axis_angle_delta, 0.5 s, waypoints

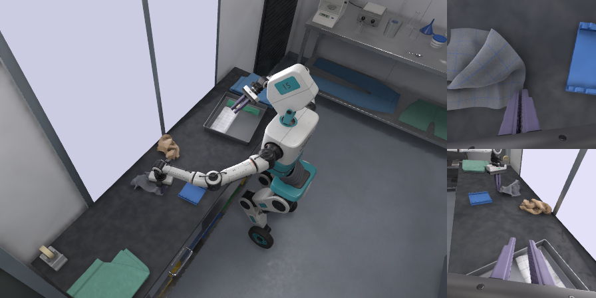R 445 -40 222, 32 76 -57, 92 -39 0, 26. L 490 610 14, 2 1 -100, -91 -41 -2, 4. Base. Camera -290 1231 1639, 33 -53 -78, -81 -58 6

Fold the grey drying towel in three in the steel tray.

right position: 0.1 0.0 0.0
left position: 0.1 0.1 1.2; rotation: 0.08 -0.06 0.99 4.8; gripper: 3.0
